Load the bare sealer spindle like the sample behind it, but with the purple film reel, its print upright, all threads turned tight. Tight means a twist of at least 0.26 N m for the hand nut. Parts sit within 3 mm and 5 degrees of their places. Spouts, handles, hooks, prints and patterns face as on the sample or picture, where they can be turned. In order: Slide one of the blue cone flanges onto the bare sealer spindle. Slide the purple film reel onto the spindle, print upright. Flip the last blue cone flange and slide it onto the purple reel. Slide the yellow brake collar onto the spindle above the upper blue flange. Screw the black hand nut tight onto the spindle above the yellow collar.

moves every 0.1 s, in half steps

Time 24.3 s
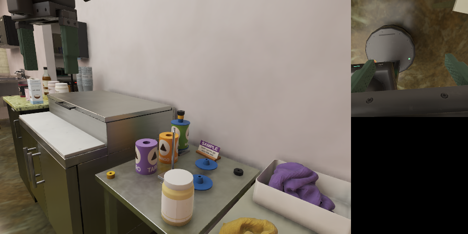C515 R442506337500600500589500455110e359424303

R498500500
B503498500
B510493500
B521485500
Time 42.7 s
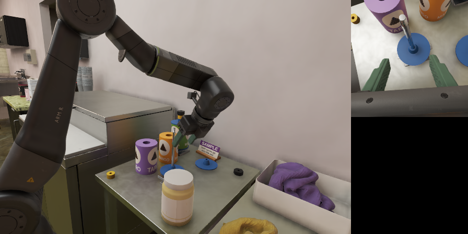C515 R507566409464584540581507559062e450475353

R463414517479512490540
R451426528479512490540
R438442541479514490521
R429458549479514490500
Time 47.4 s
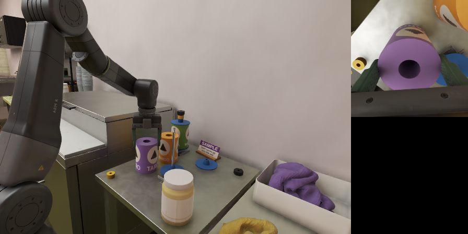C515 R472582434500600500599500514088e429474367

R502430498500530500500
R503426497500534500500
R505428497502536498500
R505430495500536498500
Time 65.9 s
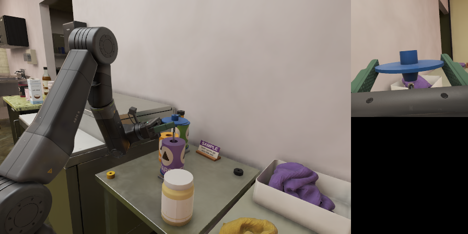C515 R503550418590462479477500403097e440490393

R498510498500500502500
R498508498
R500508498
hold
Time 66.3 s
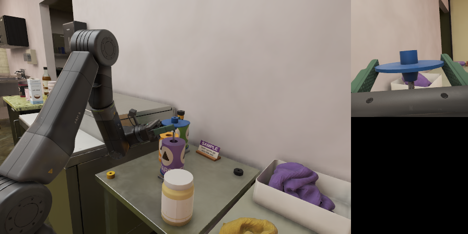C515 R503552418591463479478500403097e440492395

hold
hold
R500504498500500500506
R500512498
R500522498500500502500
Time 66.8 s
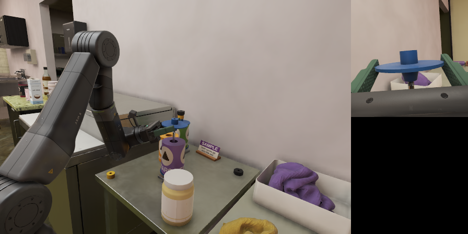C515 R503554418591463479478500403097e441493396

R500530498502500508500
R500538498504500516500
R500542498505500523500
R502542498506500527500
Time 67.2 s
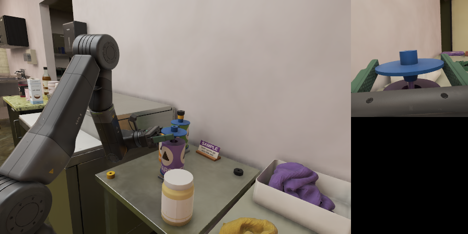C515 R503562418594473478478500403097e439494398

R502538498506500527500
R502532498505500523500
R502526498504500516500
R502516498500500508500
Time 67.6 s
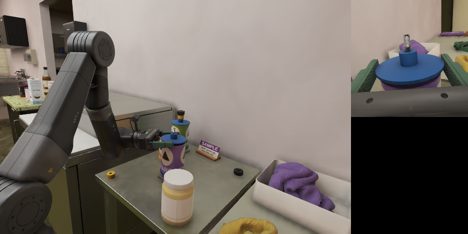C515 R503569418597490478478501403097e437492397

R502510498499500504513
hold
hold
hold
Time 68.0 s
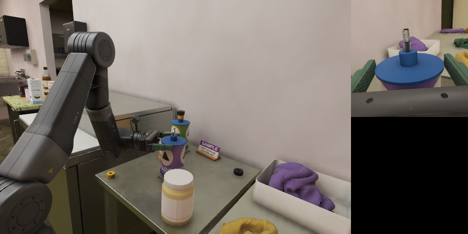C515 R503571418597491478478501403110e437493398

hold
hold
hold
R488494501
R476490503500500502500
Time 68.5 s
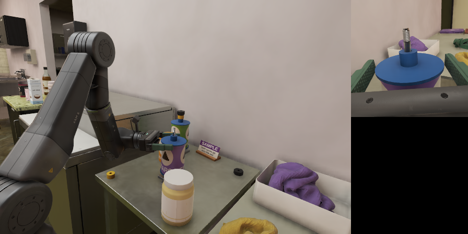C515 R502570418597491478478500403110e436492397

R466486506501500506500
R464486506503500512500
R466486506502498520500
R472488502502496526500
